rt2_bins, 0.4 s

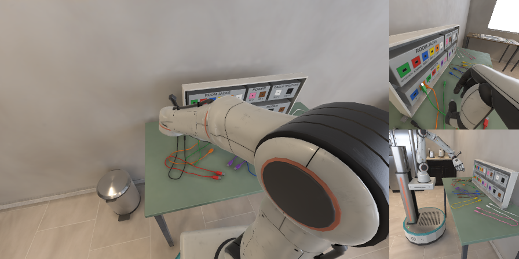R 568 65 176, 46 6 -89, 13 -99 0, 12, tips 24 43 155, 25 91 156, 9 62 105, -14 57 94, -30 56 85. Base. Camera 22 149 731, 71 -7 -70, -10 -100 0

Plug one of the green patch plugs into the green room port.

0 121 128 123 127 126 127 234 128 128 128 128 128 128 128 128 128 128 128 128 128 128 128 128 128 128
